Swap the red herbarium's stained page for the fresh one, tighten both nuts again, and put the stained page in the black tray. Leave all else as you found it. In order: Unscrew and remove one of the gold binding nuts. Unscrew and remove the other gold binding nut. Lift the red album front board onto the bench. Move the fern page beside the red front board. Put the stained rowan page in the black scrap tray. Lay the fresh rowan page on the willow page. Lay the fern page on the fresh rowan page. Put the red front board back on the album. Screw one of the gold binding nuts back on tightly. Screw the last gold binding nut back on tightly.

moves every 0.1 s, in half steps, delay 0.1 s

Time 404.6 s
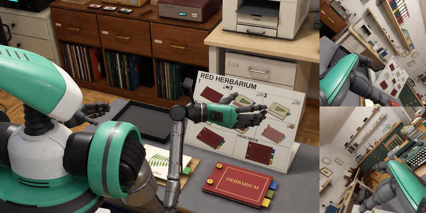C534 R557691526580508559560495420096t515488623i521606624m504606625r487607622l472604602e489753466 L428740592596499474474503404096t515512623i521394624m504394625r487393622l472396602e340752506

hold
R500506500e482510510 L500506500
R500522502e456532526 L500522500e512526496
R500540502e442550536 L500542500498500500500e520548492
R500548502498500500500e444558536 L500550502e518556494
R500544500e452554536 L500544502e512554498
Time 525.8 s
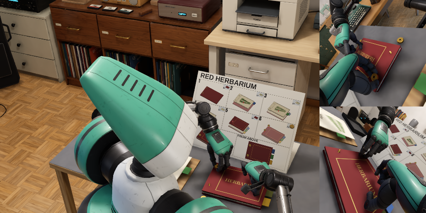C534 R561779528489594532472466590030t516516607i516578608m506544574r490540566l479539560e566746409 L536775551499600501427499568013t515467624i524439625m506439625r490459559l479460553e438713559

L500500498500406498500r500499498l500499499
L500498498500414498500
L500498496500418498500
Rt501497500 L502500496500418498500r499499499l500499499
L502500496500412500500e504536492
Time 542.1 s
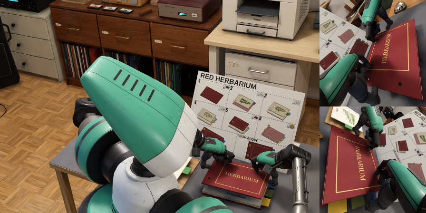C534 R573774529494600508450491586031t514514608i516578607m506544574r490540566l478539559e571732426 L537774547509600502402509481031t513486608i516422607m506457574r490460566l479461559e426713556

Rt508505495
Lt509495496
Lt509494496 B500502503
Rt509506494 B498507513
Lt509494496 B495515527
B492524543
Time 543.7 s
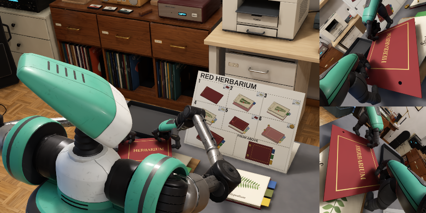C534 R485774582492600504416491553030t515516607i516578607m506544574r490540566l478539559e530732489 L443774582507600505421509439029t515484607i516422607m506457574r490460566l479461559e341712538

Rt508505493
hold
Rt508505494
hold
hold
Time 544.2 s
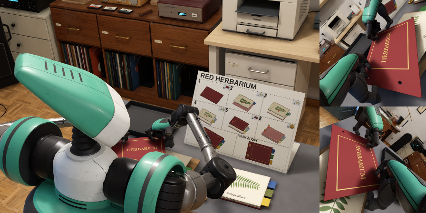C534 R483775583491600504415491552029t515517607i516578607m506544574r490540566l478539559e528732490 L441774582507600506422509438029t515484607i516422607m506457574r490460566l479461559e339712537

Rt508504494
Lt509495496
Rt507503495
Lt509496496
hold
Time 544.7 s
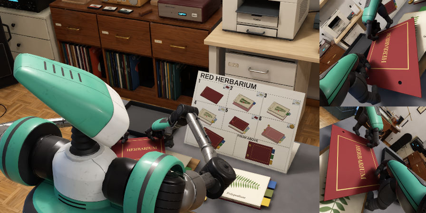C534 R483775583491600504415491552029t515516607i516578607m506544574r490540566l478539559e528732490 L441774582507600506422509438029t515484607i516422607m506457574r490460566l479461559e339712537

R470492498 L518490498
R460478502502504502500 L508476504502500498500
R446466508504510502500 L492464516502506498500
R426470510504520502500 L474470534502518498500
R410484510502532504500t508503495 L460484550500528498500t508496495
R400492510500538504500 L452492560500534498500
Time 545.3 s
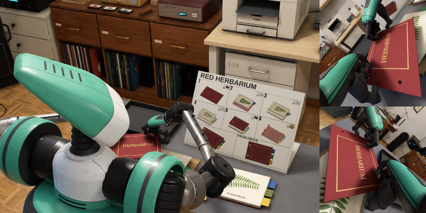C534 R477771585492600506420490560029t514516607i516578607m506544574r490540566l478539559e527732491 L434770587507600506417509445029t515484607i516422607m506457574r490460566l479461559e336706535

R398492510500540504500 L454492564500536496500
R396490512502540504500 L456494564500536496500t508496496
R396492512502540504500 L458498558498536498500
R396508514502538502500 L460514550498534498500
R402526514502532502500 L464532542498528498500
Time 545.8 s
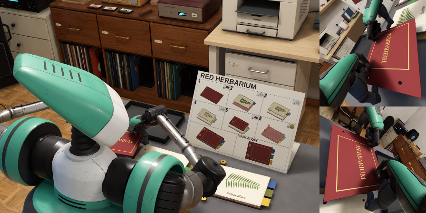C534 R458771589494600508444490583030t514516607i516578607m506544574r490540566l478539559e517735495 L418770604509600504404510475029t515484607i516422607m506457574r490460566l479461559e338709537

R422538514502520502500e448502520 L480546524498516498500
R444536512e468490518 L496548508
R466518510e480490512 L512532494t508497496
R474500504e484494508 L520512490500500500500
hold
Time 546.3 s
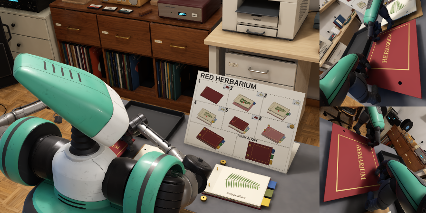C534 R448781591496600509454491588030t514516607i516578607m506544574r490540566l478539559e511735498 L410779611510599502402510486029t515484607i516422607m506457574r490460566l479461559e341714539

hold
hold
R480488502 L520500490t508497497
R482488500e498490506 L516498490
Re498490508
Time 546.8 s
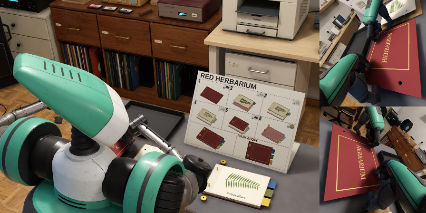C534 R448781591496600509454490588030t515516607i516578607m506544574r490540566l478539559e512734498 L410779611510600503401510486029t515483607i516422607m506457574r490460566l479461559e341714539

Lt507497497
Rt507503496
R482490504
Rt506503496
R482494502 L518504492t507498497
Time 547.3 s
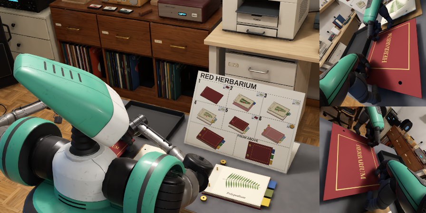C534 R448781591496600509454490588029t516516607i516578607m506544574r490540566l478539559e513734498 L410779611509600503401510486029t515483607i516422607m506457574r490460566l479461559e341714539

R484504506504502500500 L520516494500498496500
R486514508e488492508 L522526496502498494500
R484516508504502500500e490488510 L522526496t506498497
R484508506t505502496e492488510 L522520494500500496500
R482502504 L520512492
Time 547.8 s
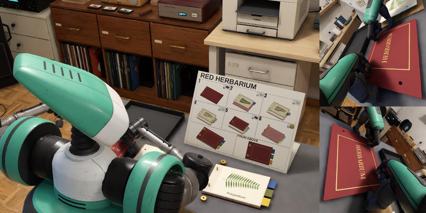C534 R448786592498599511454489588029t516516607i516578607m506544574r490540566l478539559e513733499 L411784612512599504402512486029t515484607i516422607m506457574r490460566l479461559e343717540

hold
R482494502
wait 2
Rt505502497
R484492502
R490492500 L510500494
R498492496 L504500498
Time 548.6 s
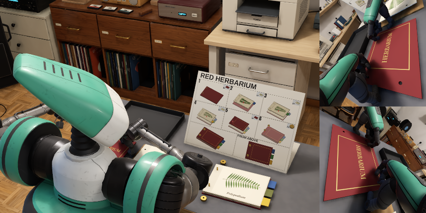C534 R449785592497599511454489588029t515516607i516578607m506544574r490540566l478539559e513732499 L411784612512599504402513486029t516483607i516422607m506457574r490460566l479461559e343717540

R502492494 L500498500t505499498
R504490494 L498496500
R506490494 L494494502
R510490494t500498498 L490494504t501501499
R510494496t499497499 L490496504t500502499
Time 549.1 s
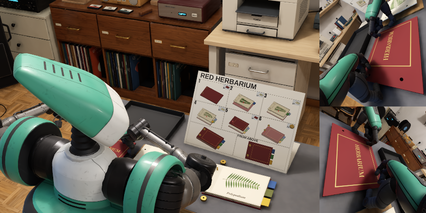C534 R450784590496599512454488588026t520520605i516578607m506544574r490540566l478539559e516733497 L409784613513599504402513486027t520481606i516422607m506457574r490460566l479461559e343717540

Rt497496501 Lt499503499
Rt497497501 Lt498502499
L500498500
Lt497501499
Rt499499500 Lt497501499
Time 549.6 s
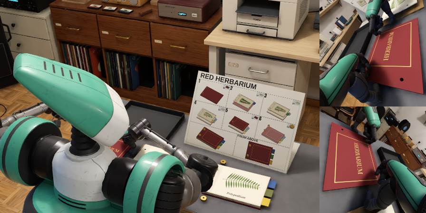C534 R451784590497599511455488588029t517517607i516578607m506544574r490540566l478539559e517733497 L408784614513599504402513486028t518482606i516422607m506457574r490460566l479461559e343717540

R498498500 L500498500
L500498500t499502500
R500498500 Lt500502501
hold
hold
hold
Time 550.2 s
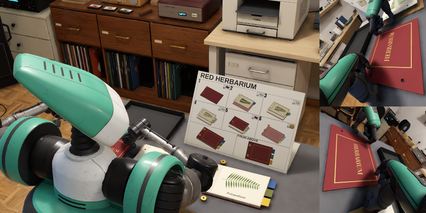C534 R451783590497599511455488588029t516516607i516578607m506544574r490540566l478539559e517733497 L408783614513599504402513486030t516484607i516422607m506457574r490460566l479461559e343717540

R500478498500500498500 L500478500
R506458496 L506458496502500500500
R532450482502498500500 L532450480502500498500
R562460464506496504500 L564460462502500494500
R588470454508496506500 L586468450500500490500
R598478448510498508500e596498430 L596476446500498488500e496492500
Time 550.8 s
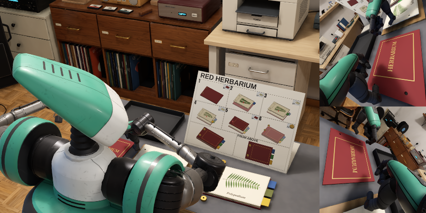C534 R459774586496599515453485587029t516516607i516578607m506544574r490540566l478539559e529731490 L417774609515599505402516486030t516484607i516422607m506457574r490460566l479461559e340713538

R600482446508498508500 L596480446500498488500
R600482448508496508500 L596480446502498488500
R598480448508496508500 L596480444502498486500
R598482446510496508500 L596480444502498486500
R600484446508496506500 L596482444500498488500
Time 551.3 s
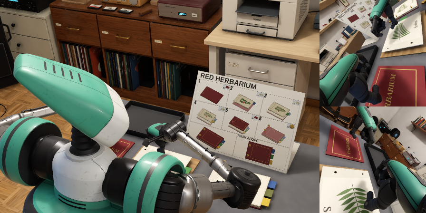C534 R484769572489597523453475584029t516516607i516578607m506544574r490540566l478539559e550729468 L442769594525597506405526484030t516484607i516422607m506457574r490460566l479461559e342714540

R602486448506496504500 L598484446500500492500
R602490450504498504500 L600488446500500494500
R602494450502498504500 L600490448e548526530
R602496452 L600494446
R602496452498498500500 L602496448500498500500
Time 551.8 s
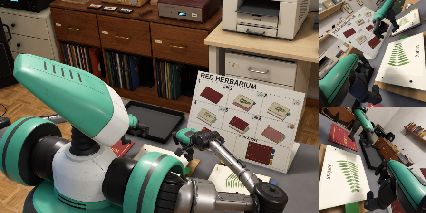C534 R509766559485595528452469582029t516516607i516578607m506544574r490540566l478539559e560720446 L467766581530595506406531483030t516484607i516422607m506457574r490460566l479461559e353721546

R602502454494498498500 L602502448498498504500
R602506456492500496500 L602504450498500506500
R600510456490500496500e506476458 L602508452498500508500
R600512456490500494500e506474466 L602510454500500510500
R602510458488500492500 L604512454498498514500
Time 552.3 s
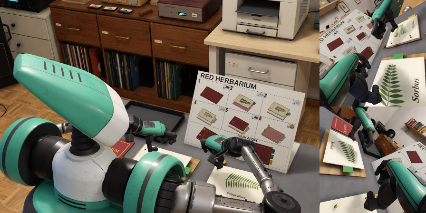C534 R535767546487597522451474583029t516516607i516578607m506544574r490540566l478539559e562714433 L493767567526597505405526482030t516484607i516422607m506457574r490460566l479461559e377732552

R602514458486500492500 L604514452498500514500
R600514460486500492500 L604514452498500514500
R598516460486500492500 L602514454498500514500e620498493
R598514460488500492500 L602514454498500514500e620490485
R594514460488500492500 L596512456500500514500e614486478
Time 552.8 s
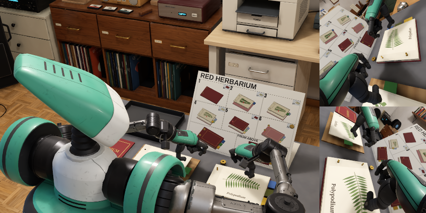C534 R561771535493599511449487585029t516516607i516578607m506544574r490540566l478539559e562711430 L519771555513599502403513482030t516484607i516422607m506457574r490460566l479461559e408734550

R578512466490500494500 L580512462500500510500e594488476
R556508476492500494500 L558510474500500508500
R528504488 L530504488
R508500498 L510500496
hold
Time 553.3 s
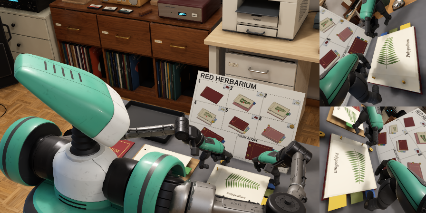C534 R576773528497600505449494586029t516516607i516578607m506544574r490540566l478539559e562711430 L535773547505600502402505482030t516484607i516422607m506457574r490460566l479461559e424732546

hold
hold
hold
hold
L500500502
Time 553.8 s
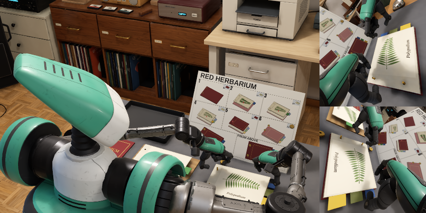C534 R576773528498600505449494586029t516516607i516578607m506544574r490540566l478539559e562711431 L534774547505600502402505482030t516484607i516422607m506457574r490460566l479461559e423732546

hold
L500500500
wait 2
R500512498498502500500 L496512502498498500500
R500526498 L494522502
R498534500498502502500 L494528502
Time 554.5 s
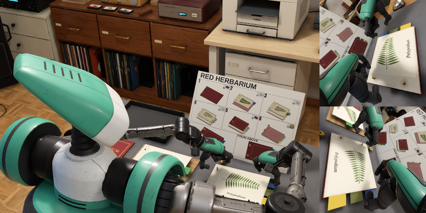C534 R576775528498600504449495586029t516516607i516578607m506544574r490540566l478539559e562712431 L534775547505600501402505481030t516484607i516422607m506457574r490460566l479461559e423733545

R500530500498502502500 L496524502
R500524500 L496520502
R498518500 L498514500
R498516500 L500512500
R500514498 L500512500
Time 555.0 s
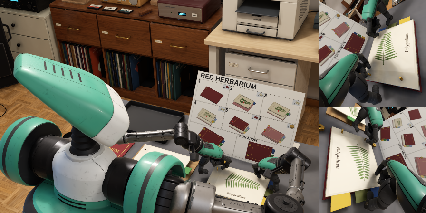C534 R576781528497600503450496587029t516516607i516578607m506544574r490540566l478539559e561714432 L533781548505600501402505481030t516484607i516422607m506457574r490460566l479461559e422735544

L500508500
R500502500
hold
hold
R500502500 L500502500
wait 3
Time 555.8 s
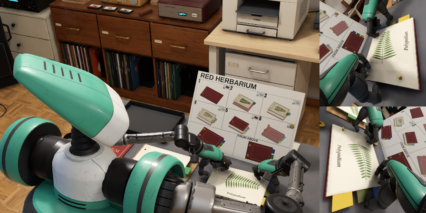C534 R576783528497600503450496587029t516516607i516578607m506544574r490540566l478539559e561715433 L534782548505600501402505481030t516484607i516422607m506457574r490460566l479461559e422735544

R500502500 L500502500
Ri500500501
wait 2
R494504502 L504502498
R488504504 L510502494
R482504506i500501501 L518500492
R478504508i500502501 L522500490
R482504506 L516500494i500499501
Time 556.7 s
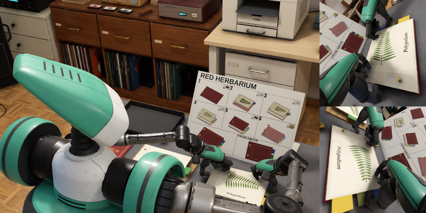C534 R574783529497600503451496587029t515516607i516577607m506544574r490540566l478539559e561715433 L536782547505600501402505481030t516485607i516423607m506457574r490460566l479461559e425735543

R486504506 Lt501498499
R490500506t504502499 L510498496t502497499
R492496506t505502499 L508494496
R492490504t506503499 L508488496t503496498
R492482504 L508480498t504496498
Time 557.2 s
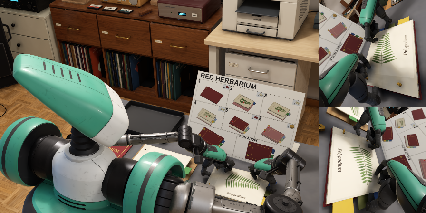C534 R573783529497600503450496587032t513514608i516578608m506544574r490540566l478539559e561714432 L536782546504600501402504481032t513487608i516422608m506457574r490460566l479461559e426735543

R490474504t506504498i500500499 L506470496t504497499
R490470504 L506466494t503495499i500504499m500500499r500500499l500500499
R490470504t506505497i500499499 L506466494t503492499i501506498m500500497r500500497l500500497
R490472504 L508470494t504491498i501507498
R490482504 L506478494t504498498i500497501m500500501r500500501l500500501
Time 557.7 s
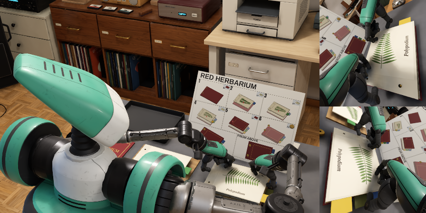C534 R573777529497600503450496587030t515515608i516578607m506544574r490540566l478539559e562712431 L536776547505600501402505481030t511486609i517426606m506457572r490460564l479461557e426733544

Lt505497498l500500502
Lt506497497
R490496506t504503497 L508494492t507496497l500500501
Lt508496497
Lt508495497
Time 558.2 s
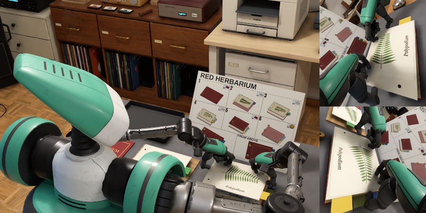C534 R573775529497600503450496587030t516516607i516578607m506544574r490540566l478539559e562712431 L536775547504600501402504481032t512486608i516422608m506457574r490460566l478461559e425732544

Lt508495496
R486494506 L506488492t508495496
R478478510 L500472496t508495496
R464464518500502504500 L488458502498498500500t508495495
R434466532t505503496e502490510 L460460516e464486526
